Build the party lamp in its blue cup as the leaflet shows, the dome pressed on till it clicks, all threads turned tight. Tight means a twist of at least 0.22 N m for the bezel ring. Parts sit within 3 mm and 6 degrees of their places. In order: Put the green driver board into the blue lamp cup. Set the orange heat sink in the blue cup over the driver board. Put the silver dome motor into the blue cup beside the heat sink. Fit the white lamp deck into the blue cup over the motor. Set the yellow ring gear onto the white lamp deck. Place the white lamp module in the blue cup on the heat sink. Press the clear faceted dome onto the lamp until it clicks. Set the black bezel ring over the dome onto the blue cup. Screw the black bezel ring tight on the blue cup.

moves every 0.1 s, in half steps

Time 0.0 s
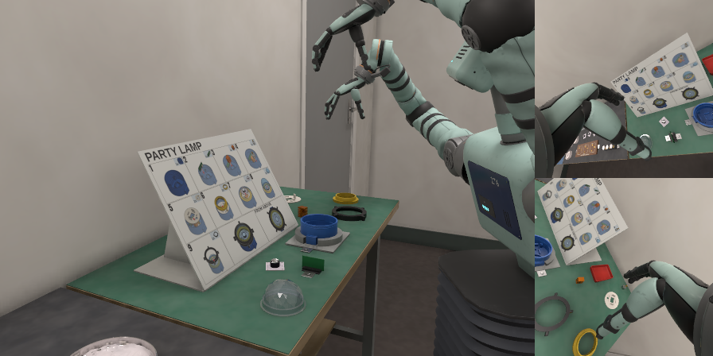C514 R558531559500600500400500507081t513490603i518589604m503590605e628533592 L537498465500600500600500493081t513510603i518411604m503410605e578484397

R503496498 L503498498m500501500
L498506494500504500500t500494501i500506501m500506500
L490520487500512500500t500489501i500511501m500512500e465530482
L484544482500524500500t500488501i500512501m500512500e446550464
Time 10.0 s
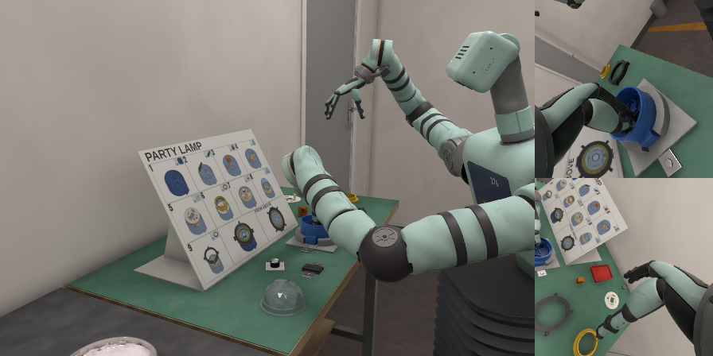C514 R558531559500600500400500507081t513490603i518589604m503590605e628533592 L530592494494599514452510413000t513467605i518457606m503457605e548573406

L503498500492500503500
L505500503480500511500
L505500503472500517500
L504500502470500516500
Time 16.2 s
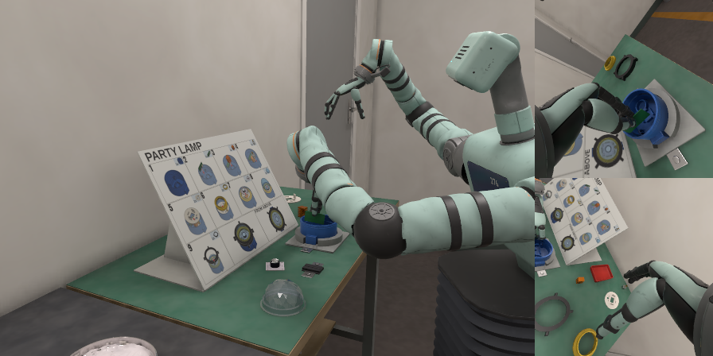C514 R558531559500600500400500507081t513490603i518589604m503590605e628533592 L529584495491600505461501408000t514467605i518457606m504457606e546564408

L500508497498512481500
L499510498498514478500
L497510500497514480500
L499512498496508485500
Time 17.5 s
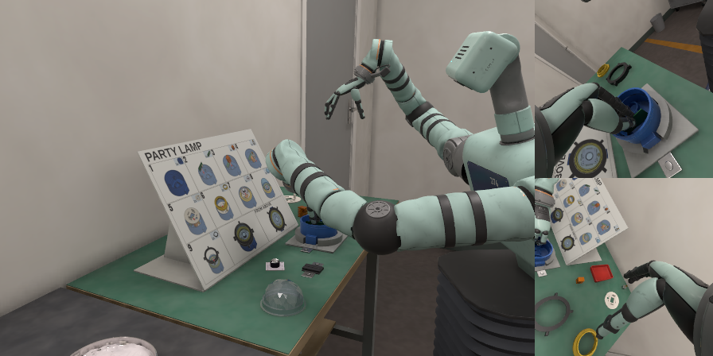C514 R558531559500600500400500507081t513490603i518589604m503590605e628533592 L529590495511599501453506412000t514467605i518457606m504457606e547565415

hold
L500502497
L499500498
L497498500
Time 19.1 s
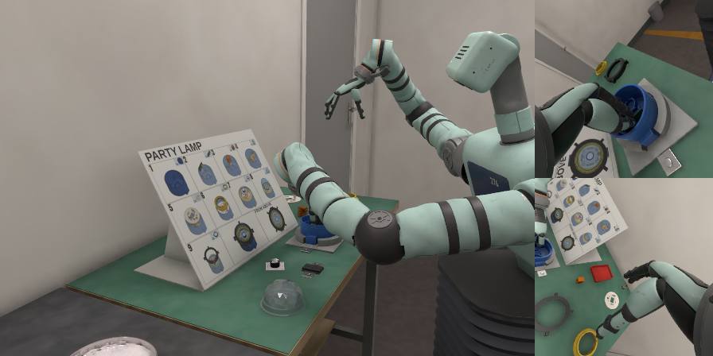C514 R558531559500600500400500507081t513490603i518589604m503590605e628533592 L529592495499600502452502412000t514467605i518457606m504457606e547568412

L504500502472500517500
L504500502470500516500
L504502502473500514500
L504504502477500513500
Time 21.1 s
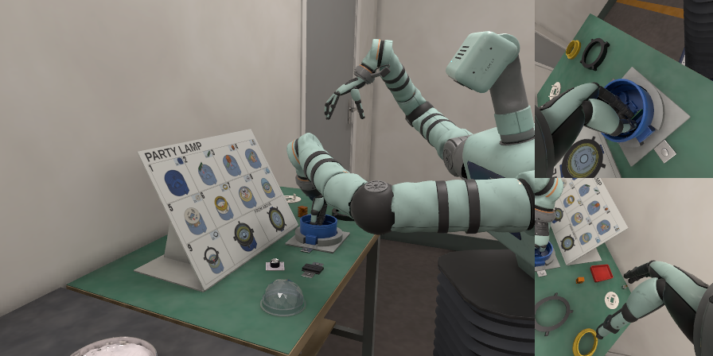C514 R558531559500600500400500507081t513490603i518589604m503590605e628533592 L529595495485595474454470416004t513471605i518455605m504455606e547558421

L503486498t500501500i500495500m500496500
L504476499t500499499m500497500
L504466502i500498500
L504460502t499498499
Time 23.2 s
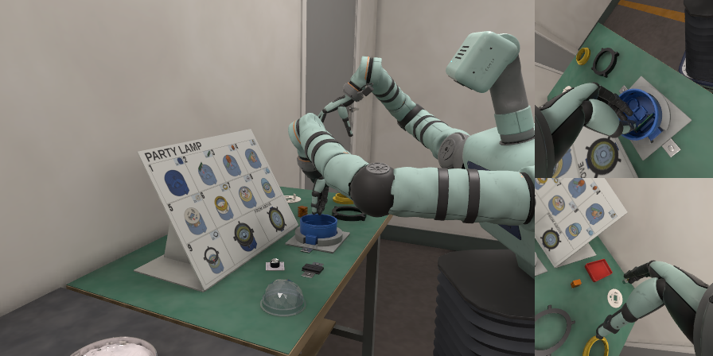C514 R549544555500600500404500527081t513490603i518589604m503590605e621535592 L530584496485595474454470416007t512471604i518451605m504451606e547551423

Re490506500
R503498498
R503498498
hold
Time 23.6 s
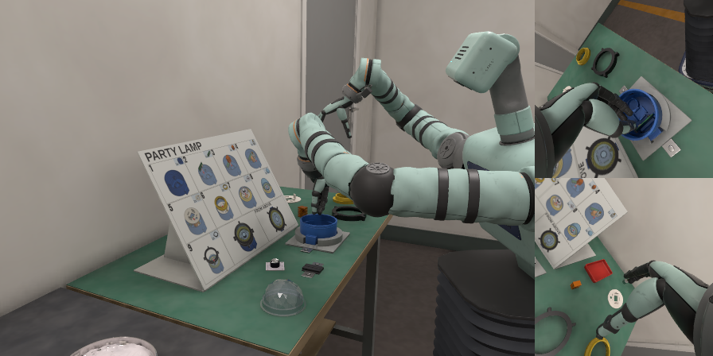C514 R548544555500600499404500528081t513490603i518589604m503590605e620536592 L530584496485595474454470416007t512471604i518451605m504451606e547551423

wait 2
R504496499
R507494499
hold
R506496498
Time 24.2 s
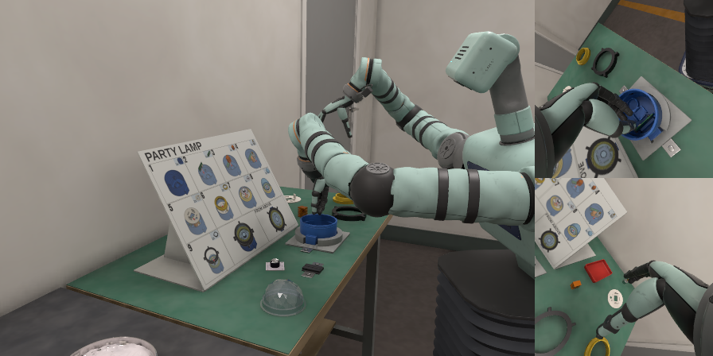C514 R548544555500600499404500528081t513490603i518589604m503590605e620536592 L530584496485595474454470416007t512471604i518451605m504451606e547551423

hold
hold
R500498497 L500494497
R488504491502502499500t500506501i500494501m500494500e498478494 L499480493501496502500
R477512487500508500500t500511501i500489501m500488500e488474491 L496466482503490500500
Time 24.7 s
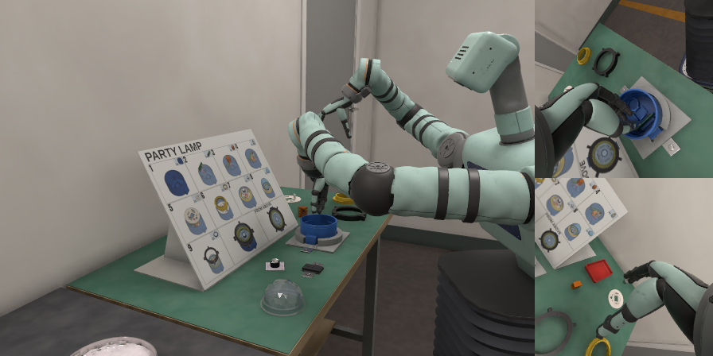C514 R547545554501600500404501528081t513491604i518587605m503588605e620533592 L530582496484595474455470416007t512471604i518451605m504451606e547550422

R468532482500514500500t500511501i500488501m500488500e462506497 L487462454503478498500
R460554478501520502500t500512500i500489500m500488500 L479464428506466498500
R455576475501528502500t500511500i500489500m500488500 L471472408509452495500
R456588476501534502500t500512500i500489500m500488500 L466476399512442496500
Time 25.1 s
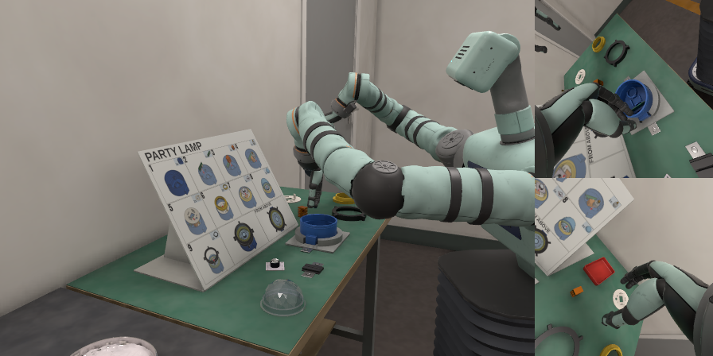C514 R538557550501600500410501543054t513506605i518572606m503573605e609538591 L525575482492597476478475406007t512471604i518451605m504451606e545547406

R459594477501536502500t500506500i500497500m500498500 L468482398512438499500
R463594479500536500500t501520497i500489498m500494499 L472486403512436499500
R469586484500530500500t500502500i500498500m500498500e443556479 L472488407512436499500
R474572487501522502500t501510499i500491499m500494499 L471492408511438501500
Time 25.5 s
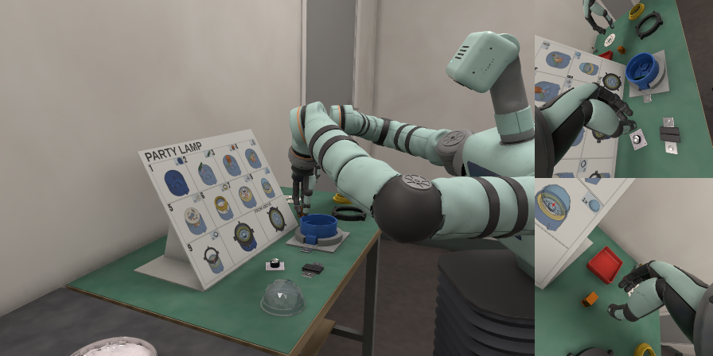C514 R529578546501600500423501564031t513520604i518562605m503565605e595548587 L518573461503599485525484404007t512471604i518451605m504451606e548546381

R483552488501514502500t500494501i500503501m500500501 L471494408511438504500
R489534493501508502500 L471496406509436505500
R496514495m500501500 L472500400509438505500
R500502497 L472506397509440508500
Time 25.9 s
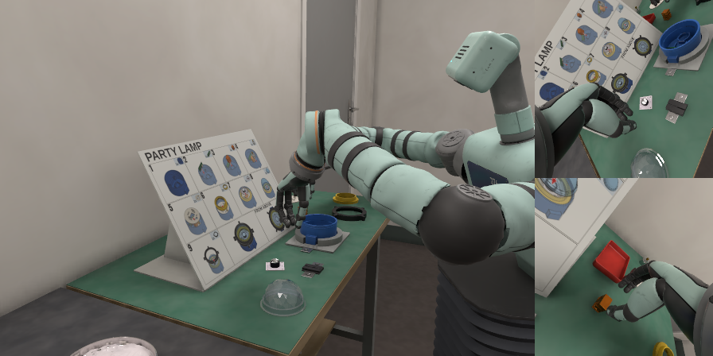C514 R526586544501600501428500570036t513515605i518564606m503565606e591553585 L511573441504600495567493426007t512471604i518451605m504451606e557545361

L474512406506448508500
L476516422504462505500
L484518444502474503500
L490516465500484503500
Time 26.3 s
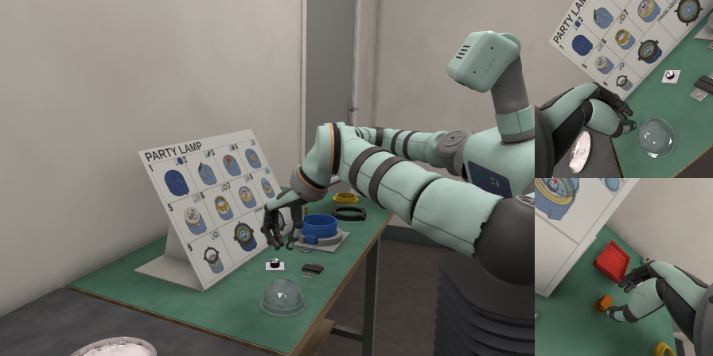C514 R526586544500600501428500570037t513515605i518565606m503564605e591553585 L506576423501600500587499450007t512471604i518451605m504451606e565545350

L496510482
R503496500
hold
hold
hold
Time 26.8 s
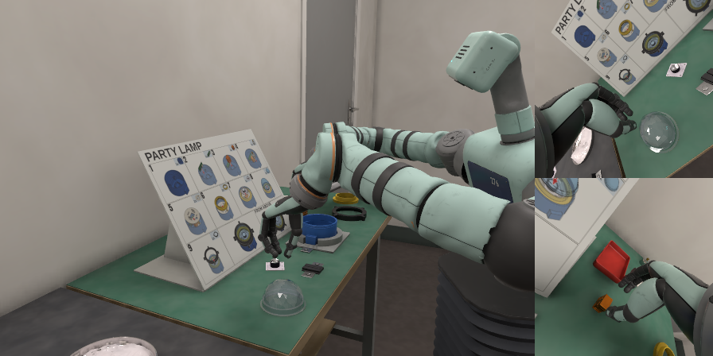C514 R526586544500600501428500570037t513515605i518565606m503564605e591553585 L505578421500600499588500453007t512471604i518451605m504451606e566546349

hold
R500496500 L501496502
hold
L503498500
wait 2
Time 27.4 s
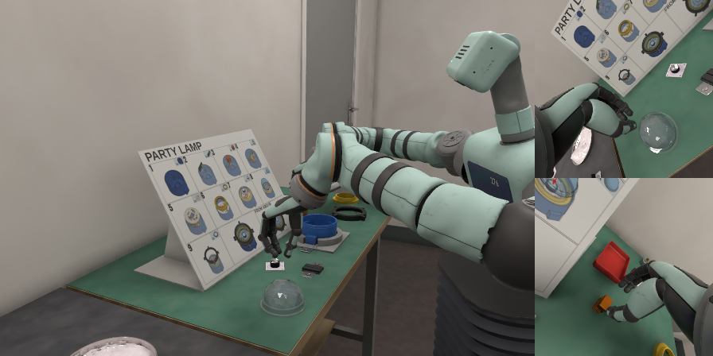C514 R526586544500600501428500570037t513515605i518565606m503564605e591553585 L505578422500600499588500453007t512471604i518451605m504451606e566546349

R503508500500502500500
R503520500
R502528499498502501500
R502532499
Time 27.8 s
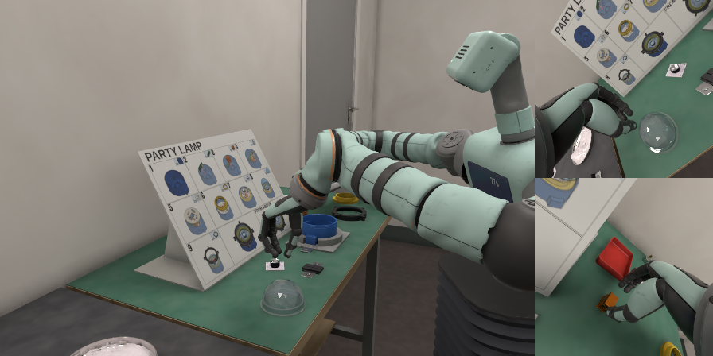C514 R526592544500600500429500571037t513515605i518565606m503564605e591555585 L505578422500600499588500453007t512471604i518451605m504451606e566546349

R502530499
R502526499
R503516500
R503506500
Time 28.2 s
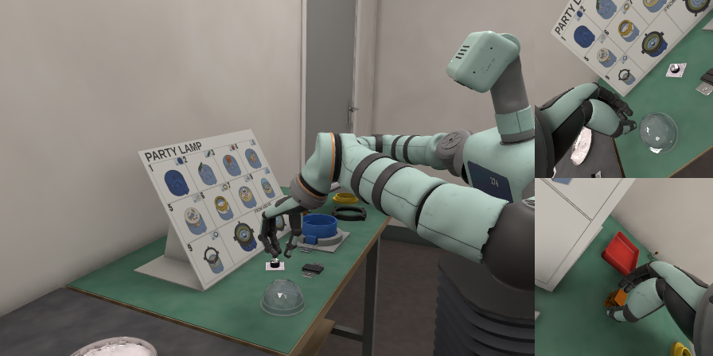C514 R526597545500600500429500571037t513515605i518565606m503564605e592559585 L505578422500600499588500453007t512471604i518451605m504451606e566546349

hold
R502498499
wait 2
R503498500t500504500i500496500m500498501
R503500500t500506500i500494500m500496501
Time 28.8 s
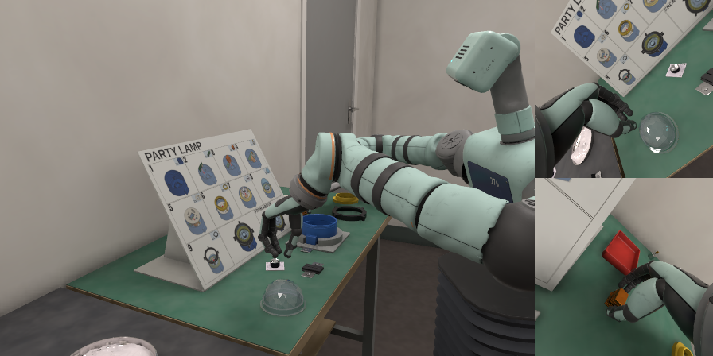C514 R526598545500600500429500571034t513516605i518563606m503564605e592559585 L505578422500600499588500453007t512471604i518451605m504451606e566546349

Ri500494500m500495500
Rt500505500i500493500m500494500
Rt500505500i500493500m500494500
Ri500493500m500494500
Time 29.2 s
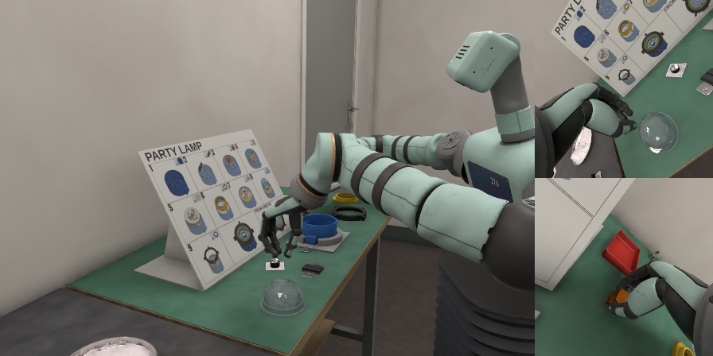C514 R526598545500600500429500571022t513522605i518556606m503557606e592559585 L505578422500600499588500453007t512471604i518451605m504451606e566546349

Rt499500500i500498500m500494500
R502494499t500504499i500495499m500498499
R502480499502498499500t501512497i500492497m500498498
R503462498t501519495i499488496m500496498
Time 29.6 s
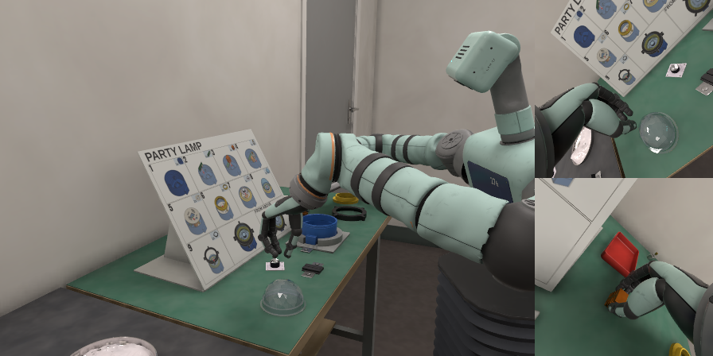C514 R526595544501600500429500570020t513522605i518553606m503555605e591559585 L505578422500600499588499453007t512471604i518451605m504451606e566546349

R503444485500496500500t502520494i499488496m500495498
R507432467500492500500i499487496m500494498
R510432439500488500500e460474475
R511440414500484500500e446472464
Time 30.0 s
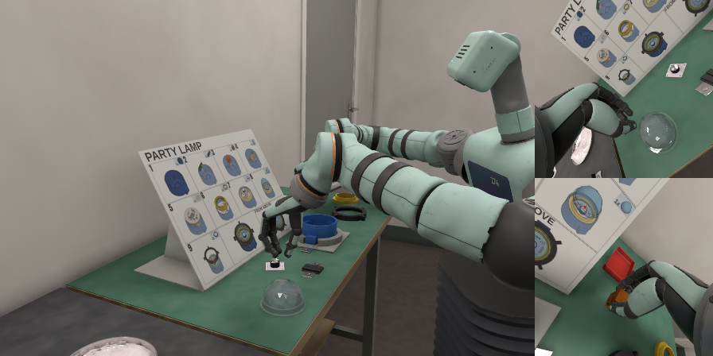C514 R527582534500600500424500565019t513523605i518554606m503555605e587552582 L505578422500600499588500453007t512471604i518451605m504451606e566546349

R512454399500482500500e440456453
R512468393499480498500e442450449
R516478391497480500500e444446439
R515490394498482501500e445458434
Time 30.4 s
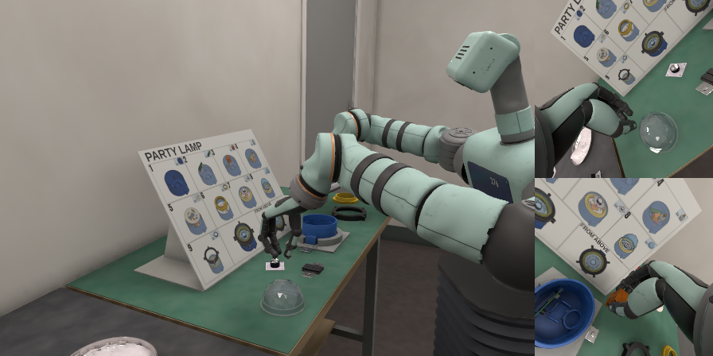C514 R529576511500600501415500553019t513523605i518554606m503555605e574540571 L505578421500600499588499453007t512471604i518451605m504451606e566546349

R513504410500486500500
R511522430499490498500
R507528461e479506473
R504528489e493510495
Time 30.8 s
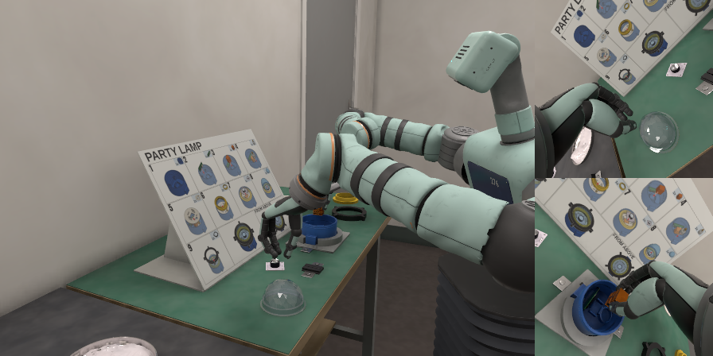C514 R531581499500600501412500548019t513523605i518554606m503555605e566537561 L505578421500600499588500453007t512471604i518451605m504451606e566546349

R504516499
hold
hold
hold
R502510503496502501500
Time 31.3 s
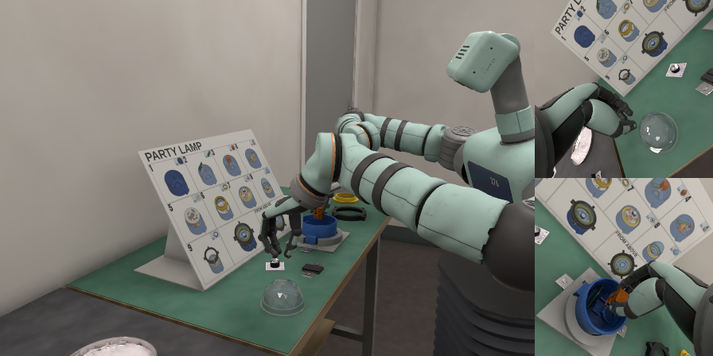C514 R531583498501600500412500548019t513523605i518554606m503555605e566538560 L505578421500600499588500453007t512471604i518451605m504451606e566546349

R502526506494504502500
R502530506
R502528503498502501500
R502522499
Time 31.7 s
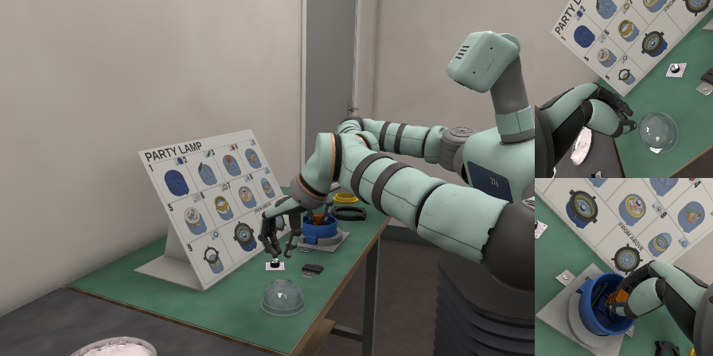C514 R531590499500600498413501550019t513523605i518554606m503555605e566543562 L505578421500600499588500453007t512471604i518451605m504451606e566546349

R503514498
R503506500
hold
hold
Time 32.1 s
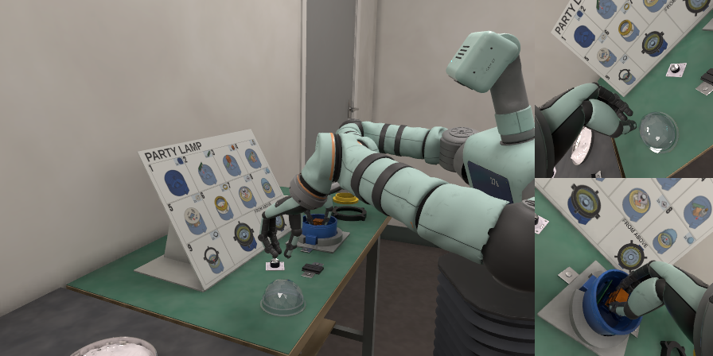C514 R531592499499600498413501550019t513523605i518554606m503555605e566544562 L505578421500600499588500453007t512471604i518451605m504451606e566546349

hold
R503498500
R503500500
R503502500
R503504500
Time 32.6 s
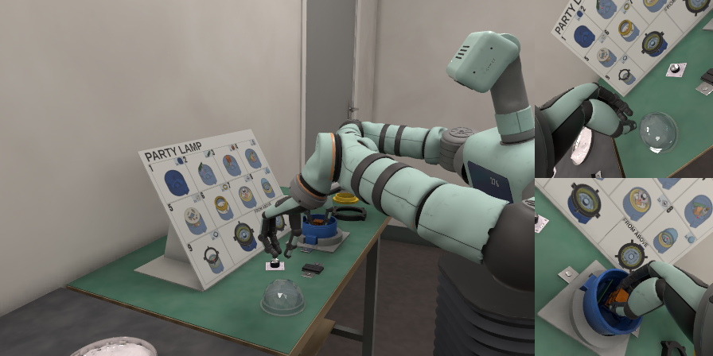C514 R531593499499600498413501550019t513523605i518554606m503555605e566545562 L505578421500600499588500453007t512471604i518451605m504451606e566546349

R503504500
R503504500
R503506500
R503504500
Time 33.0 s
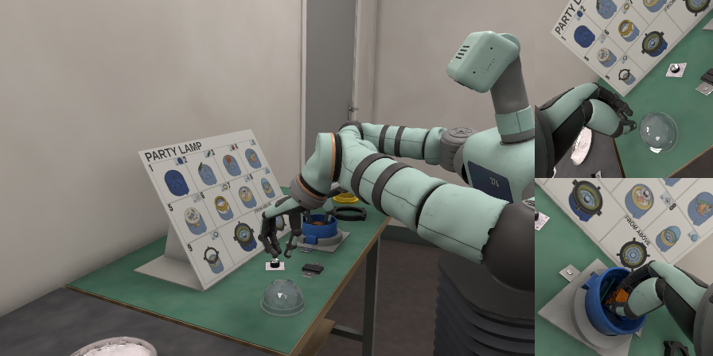C514 R531595499499600498413501550019t513523605i518554606m503555605e566546562 L505578421500600499588500453007t512471604i518451605m504451606e566546349

R503502500
hold
R503500500
hold
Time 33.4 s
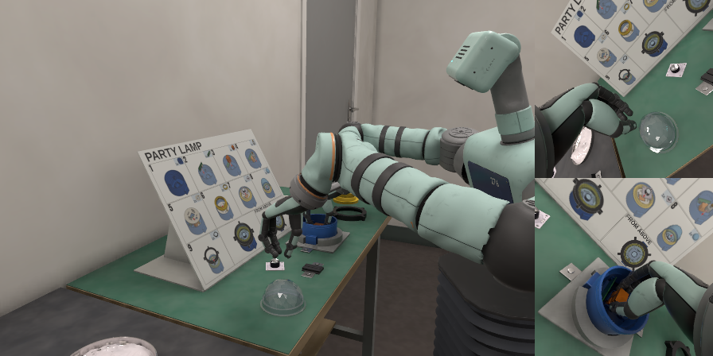C514 R531595499499600498413500550019t513523605i518554606m503555605e566546562 L505578421500600499588500453007t512471604i518451605m504451606e566546349

hold
Rt501514496i500489497m500496499
R502496499t500505499i500496499m500499500
Rt500499500i500501500m500501500
R501498502t500499500
Rt500498500i500502500m500502500
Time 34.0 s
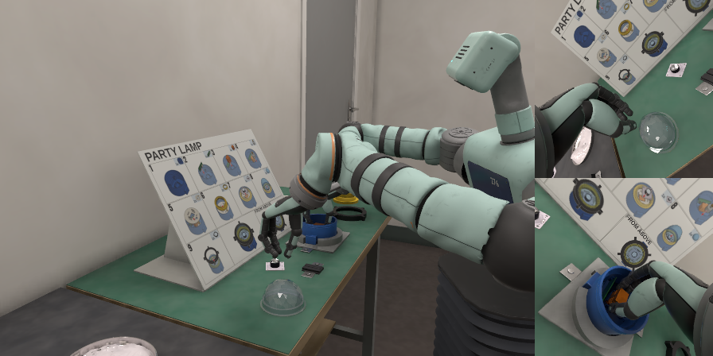C514 R531595499499600498413500550022t513521605i518556606m503556606e566546562 L505578421500600499588500453007t512471604i518451605m504451606e566546349

R503496500t500498500i500502500m500503500
R503492500t500496500i500506500m500506500
R501486502t500497500
R501476502t500499499i500503499m500505499
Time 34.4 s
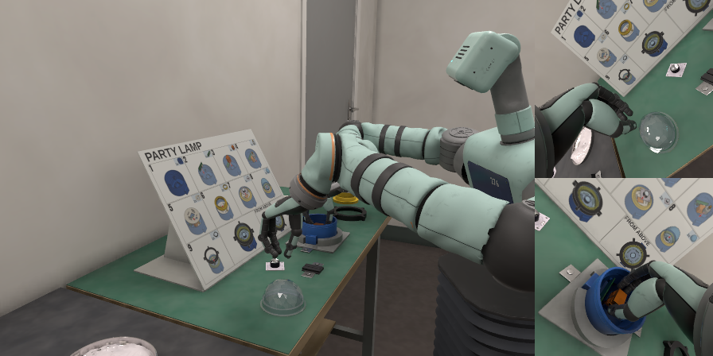C514 R531593499499600498413501550030t512518605i518561606m503560605e566545562 L505578421500600499588500453007t512471604i518451605m504451606e566546349

R501466502t500501500i500500499m500504500
R503458500t500501500m500502500
R503456500m500499500e502484499
R503466500m500498500e501492502
